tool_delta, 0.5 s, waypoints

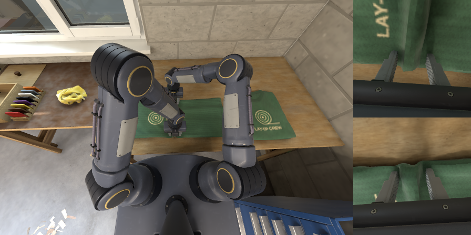R -19 691 500, -1 100 1, 100 0 4, 43. L -8 692 276, 0 100 0, 100 0 4, 46. Base. Head -2 61. Camera 1468, 0 87 48, 100 0 0

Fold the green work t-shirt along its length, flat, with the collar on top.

R499500502500499500495 L500500503500500500495 E500500
